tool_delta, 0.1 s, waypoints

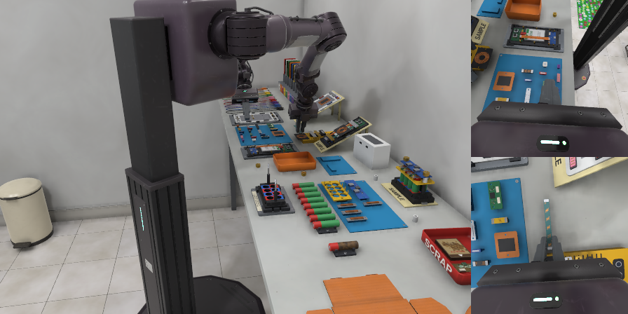R 252 519 1503, -4 93 37, 100 0 10, 10. L 32 458 1506, 7 73 -68, -99 0 -10, 0. Base. Camera 1391, -1 39 92, 100 3 0

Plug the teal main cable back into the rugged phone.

R501495484500500499490 L500500500501502499500 B500500500
